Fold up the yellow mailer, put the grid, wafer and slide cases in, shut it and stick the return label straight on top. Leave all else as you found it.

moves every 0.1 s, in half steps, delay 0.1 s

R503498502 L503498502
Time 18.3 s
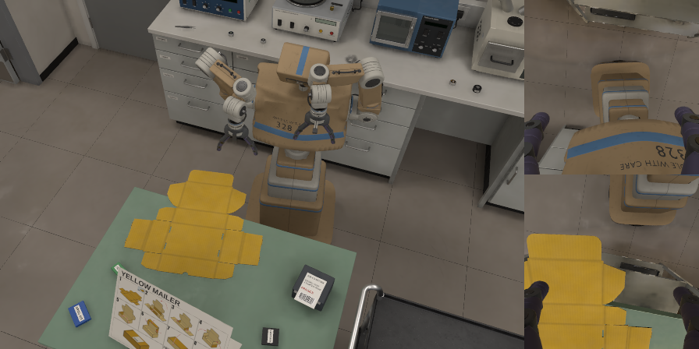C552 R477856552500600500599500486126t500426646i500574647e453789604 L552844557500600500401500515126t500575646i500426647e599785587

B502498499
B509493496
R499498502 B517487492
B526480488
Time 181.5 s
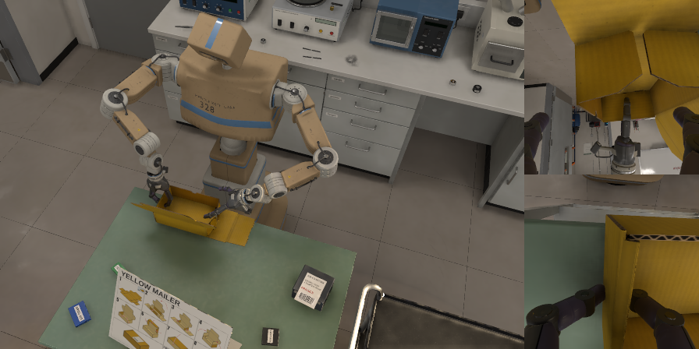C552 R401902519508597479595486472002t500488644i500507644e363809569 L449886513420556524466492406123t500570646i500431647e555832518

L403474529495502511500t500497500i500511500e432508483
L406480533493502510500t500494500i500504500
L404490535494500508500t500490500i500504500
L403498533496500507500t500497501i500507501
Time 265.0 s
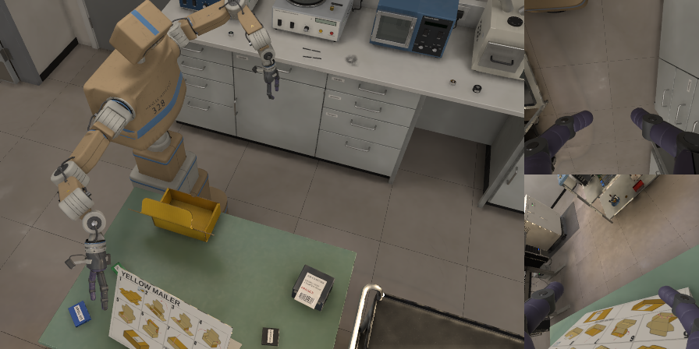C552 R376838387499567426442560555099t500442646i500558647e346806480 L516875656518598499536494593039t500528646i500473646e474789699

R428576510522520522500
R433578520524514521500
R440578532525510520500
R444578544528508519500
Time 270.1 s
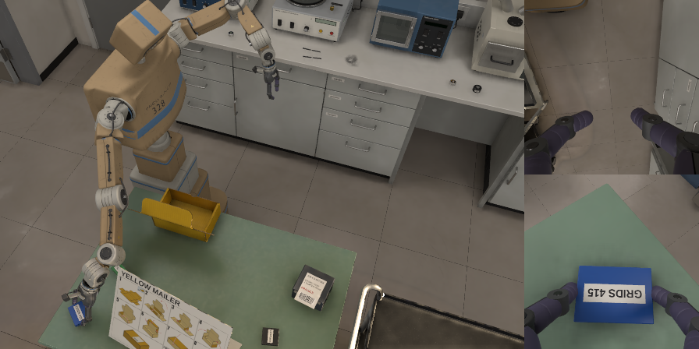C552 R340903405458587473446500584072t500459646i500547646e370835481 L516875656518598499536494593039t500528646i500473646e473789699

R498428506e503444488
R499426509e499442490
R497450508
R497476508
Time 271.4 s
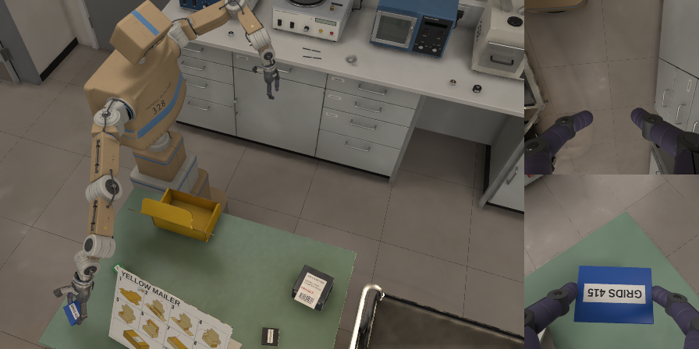C552 R344889397470588463442514580072t500459646i500547646e367821478 L516875656518598499536494593039t500528646i500473646e473789699

R534466443473490472500e469478496
R535460444473492472500e466478497
R536454447473494472500e465480498
R537448448471496471500e464482500
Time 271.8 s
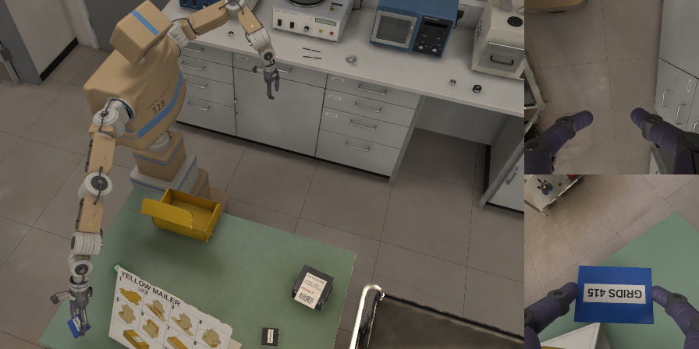C552 R352881385488583446443539572072t500459646i500547646e360817478 L516875656518598499536494593039t500528646i500473646e473789699

R536444454471498471500e464488500
R533440457473498472500e467490502
R533436462474500470500e469492503
R538434468477500470500
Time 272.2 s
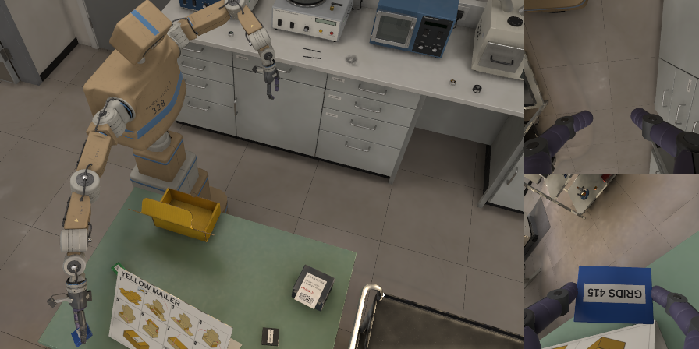C552 R359871375503574433451559563072t500459646i500547646e355814478 L516875656518598499536494593039t500528646i500473646e473789699

R541428472478502468500
R544424477479502467500
R550420483480500465500
R554418491483498464500
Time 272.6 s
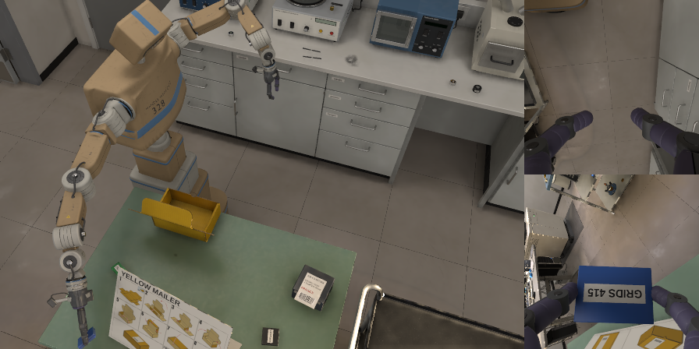C552 R369855368519559421470579553072t500459646i500547646e349812479 L516875656518598499536494593039t500528646i500473646e474789699

R560416497485496466500
R564416505489494466500
R569420512492490468500
R573422520494488469500
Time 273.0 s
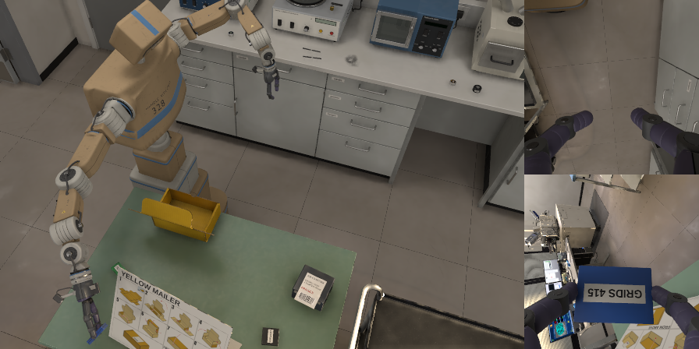C552 R381840367532548418486588546072t500459646i500547646e346812479 L516875656518598499536494593039t500528646i500473646e473789699

R576426527496486473500
R576430534497484476500
R575436539499482480500
R575440543501482481500
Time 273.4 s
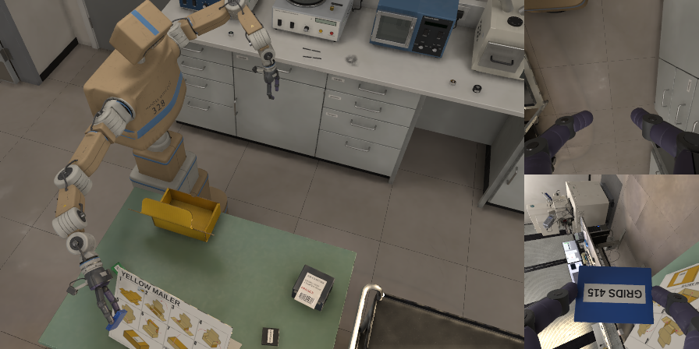C552 R398826373548538421498590542072t500459646i500547646e346810479 L516875656518598499536494593039t500528646i500473646e474789699

R575440546502482482500
R578440552504480483500
R576448559503478488500
R576452563504478491500
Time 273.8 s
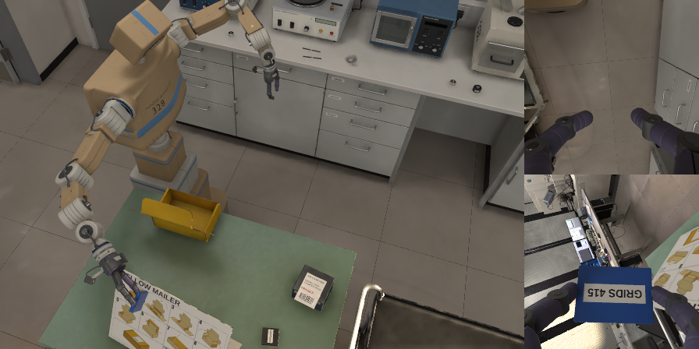C552 R416813383564533430503589545072t500459646i500547646e348807479 L516875656518598499536494593039t500528646i500473646e473789699

R572458568506478492500
R572460572506478494500
R571464574507476497500
R570468576508476498500
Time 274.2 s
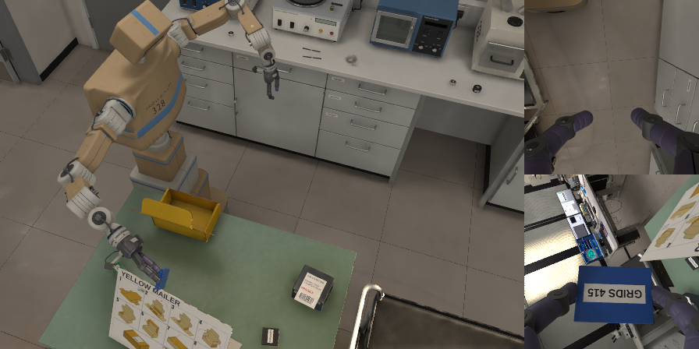C552 R432806397575533442499588548072t500459646i500547646e352805479 L516875656518598499536494593039t500528646i500473646e473789699

R565476582509478501500e523474501
R562482587509478504500
R560486591508478506500
R557494591509478508500
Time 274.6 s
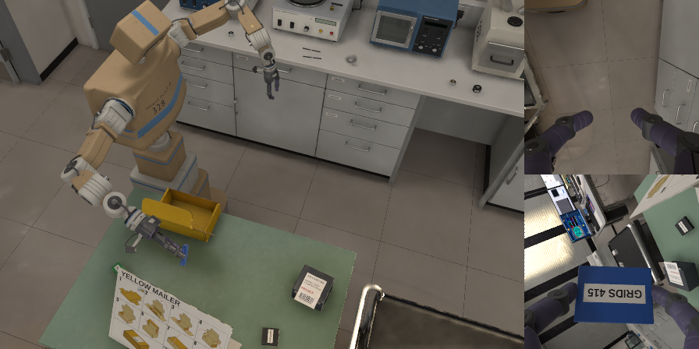C552 R446803414582537457490584553072t500459646i500547646e355801479 L516875656518598499536494593039t500528646i500473646e473789699

R556500593509478511500
R550504594508480513500
R543512594509482516500
R540520599509482518500e529476507
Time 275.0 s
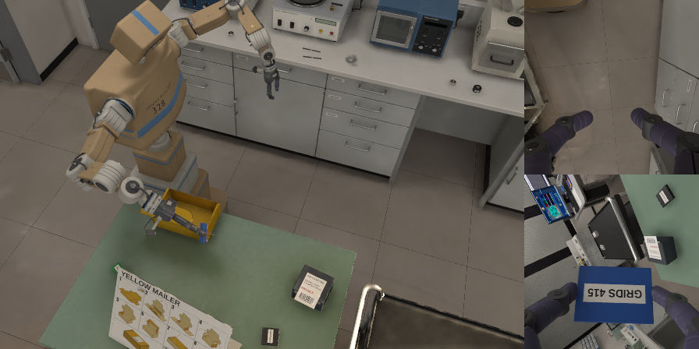C552 R457804433583547470475579555072t500459646i500547646e360798480 L516875656518598499536494593039t500528646i500473646e473789699

R535528598509484523500
R529532597508486524500
R525540596507486526500
R520546595507486526500e534482511
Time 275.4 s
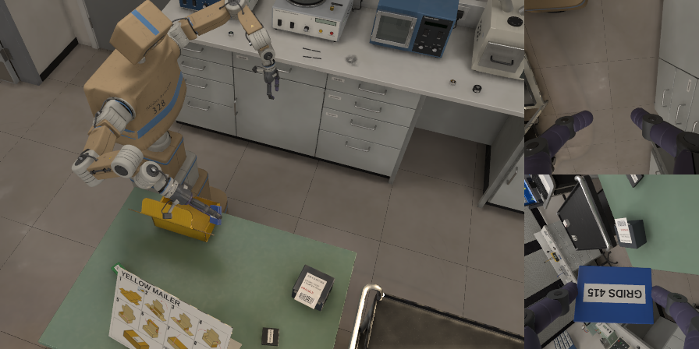C552 R464812452577562482457571556072t500459646i500547646e366794482 L516875656518598499536494593039t500528646i500473646e473789699

R511552592504488529500e529472515
R501556588502492530500e527464518
R494562585499492533500e527462521
R487568580498494535500e532460524
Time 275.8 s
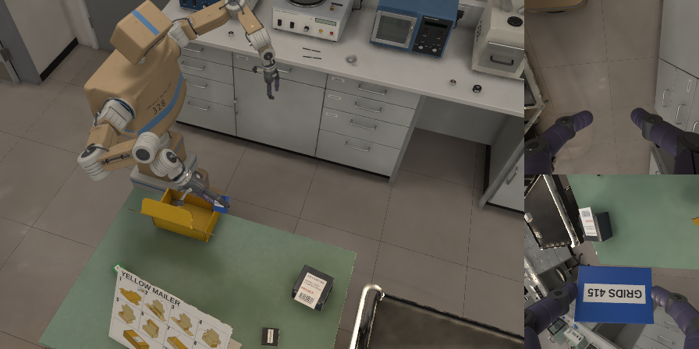C552 R465823468565575487442560554072t500459646i500547646e369789483 L516875656518598499536494593039t500528646i500473646e473789699

R481570571497496534500e535466523
R475574570495496535500
R466576564493496536500e545482523
R461576558491496535500e545480526
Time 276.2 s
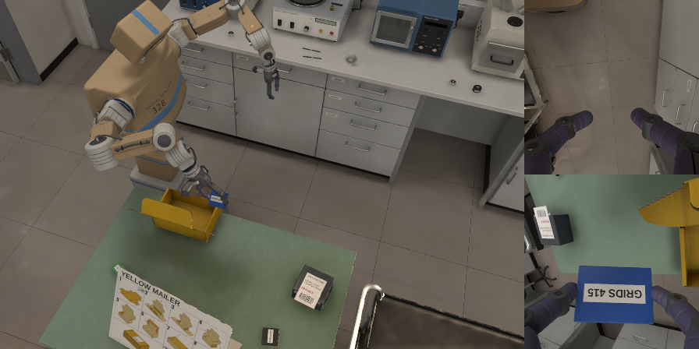C552 R460842484542589486425543550072t500459646i500547646e378782489 L516875656518598499536494593039t500528646i500473646e473789699

R451574551488496535500
R443574546487496534500e548488525
R437572540485496533500e546488528
R432570534484496535500e549492528
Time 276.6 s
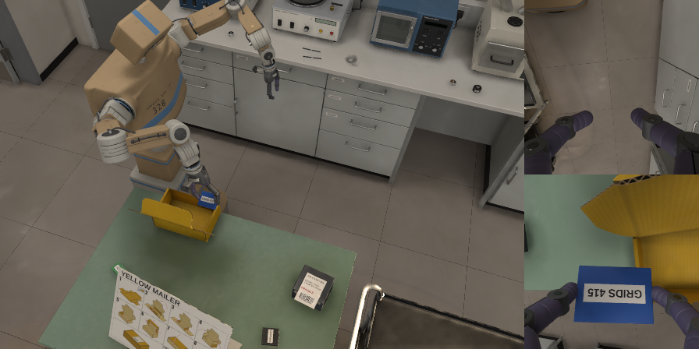C552 R449858494521595478415529545072t500459646i500547646e385779493 L516875656518598499536494593039t500528646i500473646e473789699

R425568529482496534500e551494532
R421562524482496534500e551494535
R414556517480494533500e551500535
R410550512480494533500e550508529
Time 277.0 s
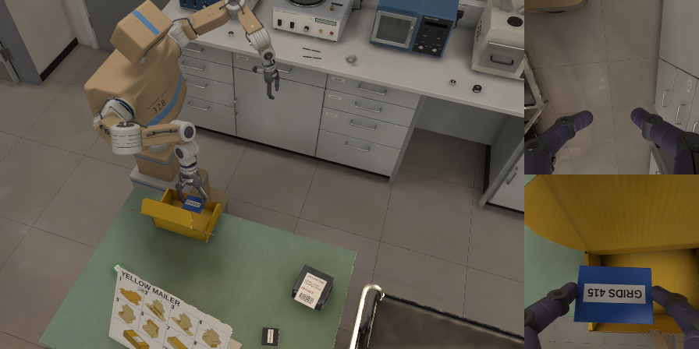C552 R432871498499594465409513539072t500459646i500547646e395778499 L516875656518598499536494593039t500528646i500473646e473789699

R406542507480494530500e550504536
R408534504481492528500e548506537
R438518502487494520500
hold
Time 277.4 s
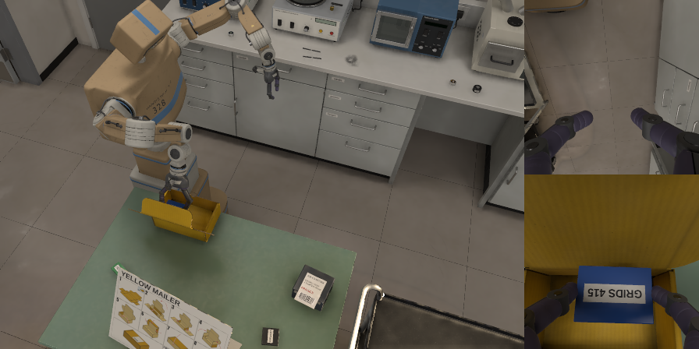C552 R416879499485587454406501534072t500459646i500547646e402778504 L516875656518598499536494593039t500528646i500473646e473789699

hold
hold
hold
R501528503
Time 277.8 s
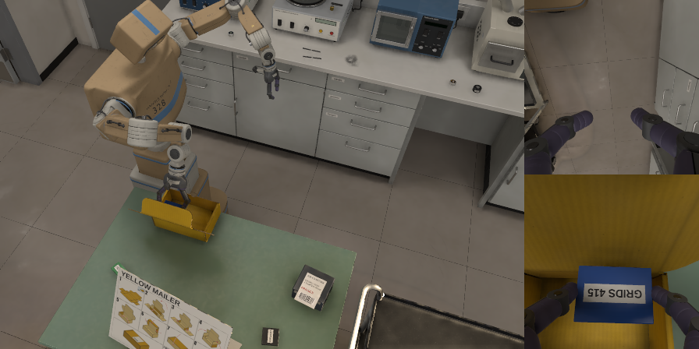C552 R415879499483587453406500534072t500459646i500547646e404779506 L516875656518598499536494593039t500528646i500473646e473789699

R502560504500498500500
R502576504
R501574503
R499568502501498498500
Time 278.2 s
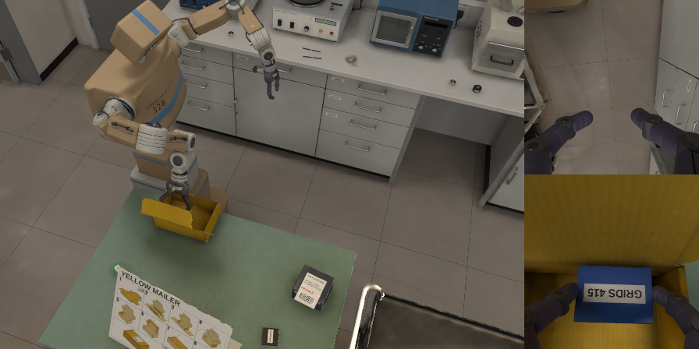C552 R416893500483586453406499533072t500459646i500547646e411790506 L516875656518598499536494593039t500528646i500473646e473789699

R497560501
R497544501
R497532501
R497524501
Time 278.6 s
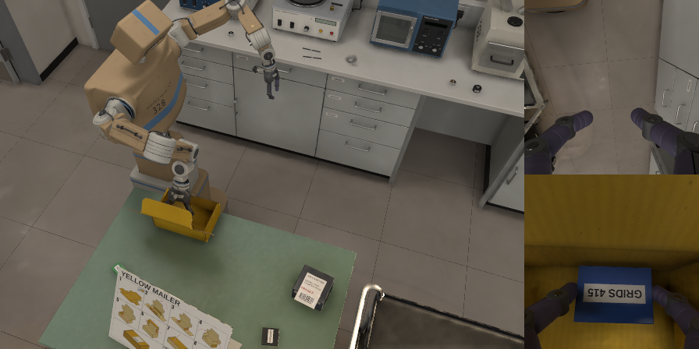C552 R416903500483587453405499533072t500459646i500547646e415799506 L516875656518598499536494593039t500528646i500473646e473789699

R497522501
R499514502
hold
hold
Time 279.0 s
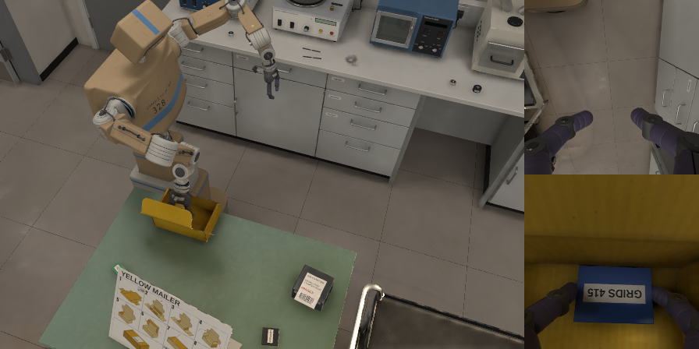C552 R416906500483586453405499532072t500458646i500547646e416802506 L516875656518598499536494593039t500528646i500473646e473789699

Rt500514498i500478498
Rt500505500i500492500
Rt500499500i500501500
R497502501t500497500i500503500
Rt500495500i500505500
Rt500487500i500510501
Rt500486500i500511501
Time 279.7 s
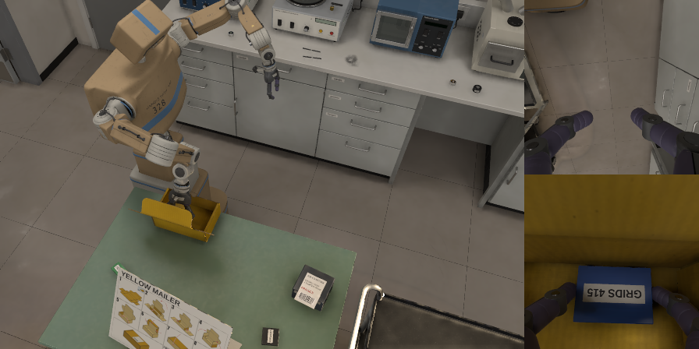C552 R416906500483587453405500532076t500456646i500549646e416802506 L516875656518598499536494593039t500528646i500473646e473789699

Rt500487500i500512501
Rt500498500i500510500
Rt500503500
R497502501499500497500i500505499
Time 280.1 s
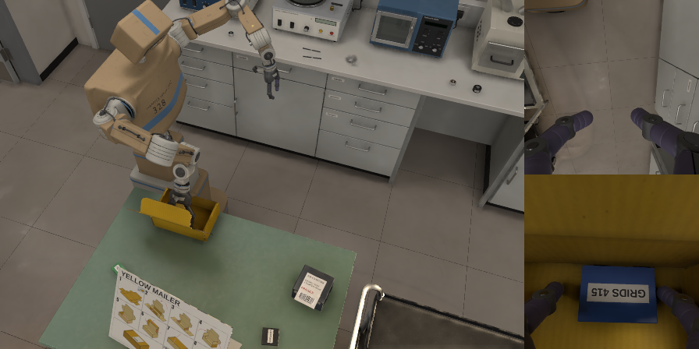C552 R416906500483587453405499532099t500442646i500557647e416802506 L516875656518598499536494593039t500528646i500473646e473789699

Ri500499500
R497498501i500495500
R496482499i500494500e498482506
R497464501i500494500e492466502
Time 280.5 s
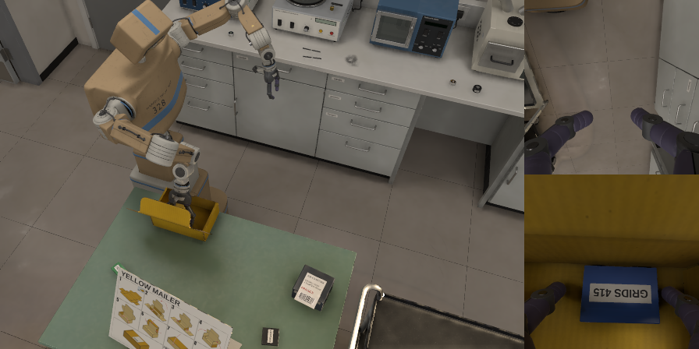C552 R416906500484587453405500532099t500444646i500560646e416802506 L516875656518598499536494593039t500528646i500473646e473789699

R497446501t500508501i500486501
R497436501t500519500i500471500
R497426501t500501501i500494501
R497420501t500493500i500509500
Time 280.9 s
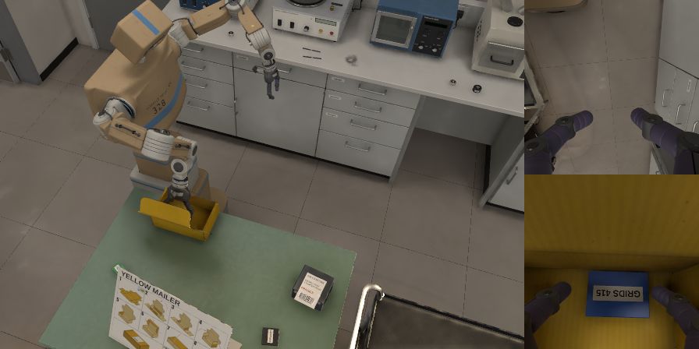C552 R416895500484587453405500532065t500457646i500539647e411790505 L516875656518598499536494593039t500528646i500473646e473789699

R497416501
R497422501i500510499
R497450501
hold
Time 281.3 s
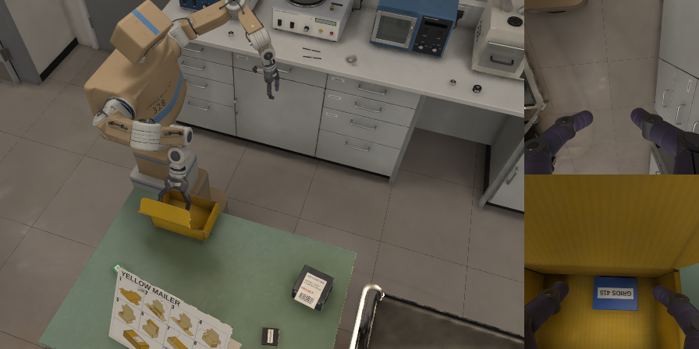C552 R416879500485587453405501532089t500446646i500553647e404779505 L516875656518598499536494593039t500528646i500473646e473789699

hold
hold
R511462495t500504500i500496500e488474511
R523428491t500509500i500490501e473444525
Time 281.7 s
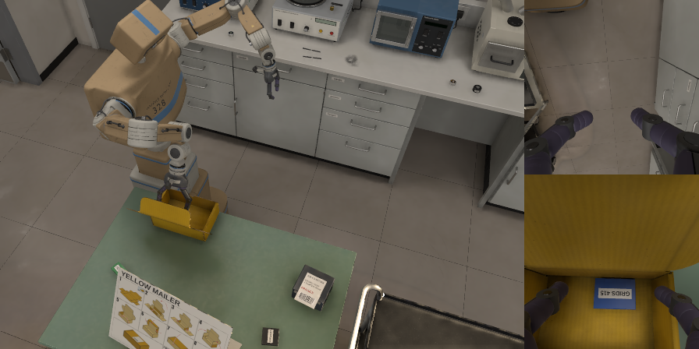C552 R416878499484587453405500532090t500446646i500553647e403777506 L516875656518598499536494593039t500528646i500473646e473789699

R528410490t500504500i500496500e467434535
R528410490t500508500i500488500
R530410491t500498500i500502500
R531410490i500503500e480458540
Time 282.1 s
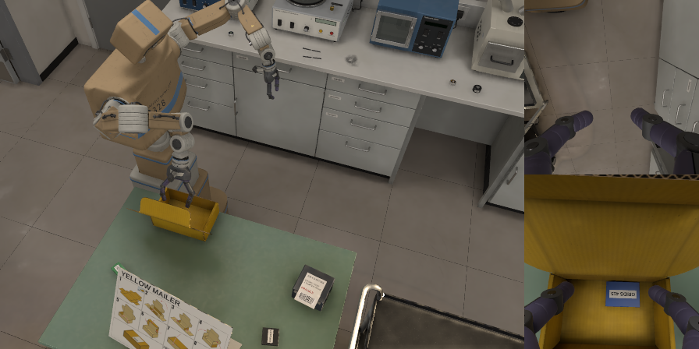C552 R423860497484587453405500532072t500455647i500544647e395766512 L516875656518598499536494593039t500528646i500473646e473789699

R529410488e484456552
R529410488e490462551
R528414490
R527418492500502500500
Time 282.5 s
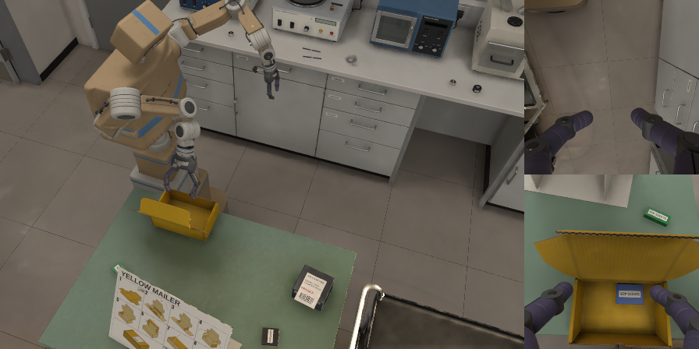C552 R428845495484587453405500532080t500451647i500548647e392759519 L516875656518598499536494593039t500528646i500473646e473789699

R516446494
R504478498
hold
hold
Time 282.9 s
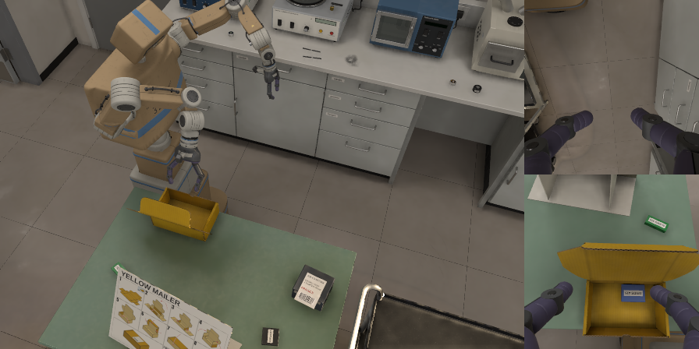C552 R433833494484587453406500533081t500451646i500549647e392756525 L516875656518598499536494593039t500528646i500473646e473789699

hold
hold
B501500500
B504500500
B508500500
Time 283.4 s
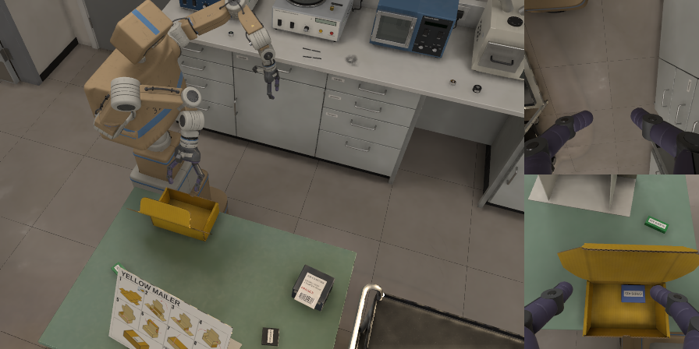C552 R433833494484587453406500533081t500451646i500549647e393756524 L516875656518598499536494593039t500528646i500473646e474789699

B513500500
B517500500
B521500500
B525500500
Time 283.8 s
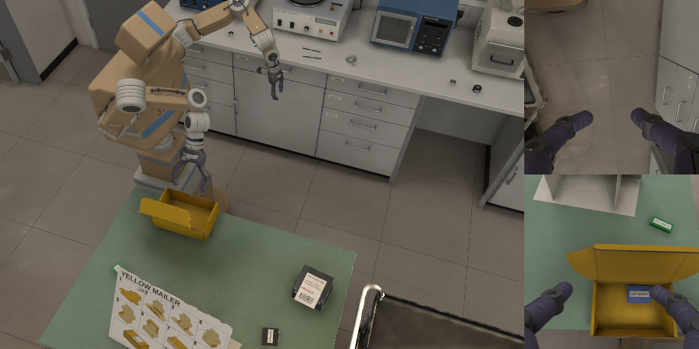C552 R439833491484587453406500533081t500451646i500549647e399756522 L523875654518598499536494593039t500528646i500473646e480789696

B529500500
B533500500
B536500500
B539500500
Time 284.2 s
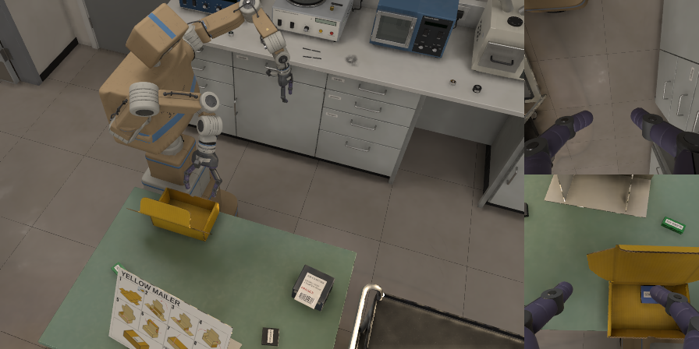C552 R452833487484587453406500533081t500451646i500549647e411756518 L535875649518598499536494593039t500528646i500473646e493789692

B541500500
B544500500
B545500500
B548500500
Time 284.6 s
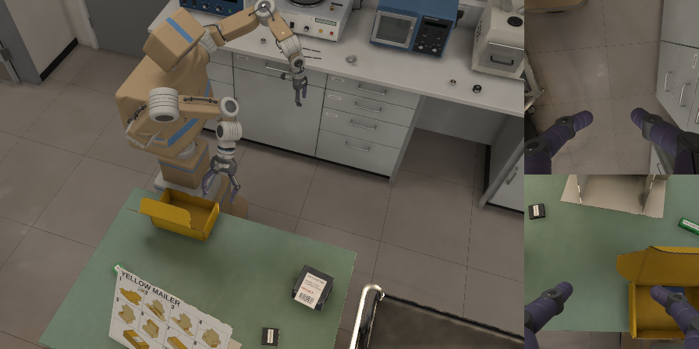C552 R468833481484587453406500533081t500451646i500549647e428756512 L551875643518598499536494593039t500528646i500473646e509789686

B548500500
B548500500
B547500500
B547500500
